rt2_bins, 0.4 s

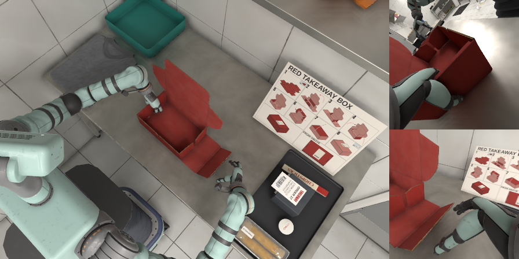R 501 -303 75, -3 58 -82, 100 6 1, 79, tips 12 -7 104, 18 85 105, 4 85 105. L 535 128 16, 0 9 -100, 0 100 9, 4, tips 13 -31 103, 18 -47 104, 3 -49 103. Base. Camera 188 -396 1185, 31 25 -92, 65 -76 1

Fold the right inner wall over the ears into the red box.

0 126 137 93 128 128 126 4 128 128 128 128 128 128 128 128 128 128 128 128 128 128 128 253 128 128 128 128 128 128 128 128 128 128 128 128
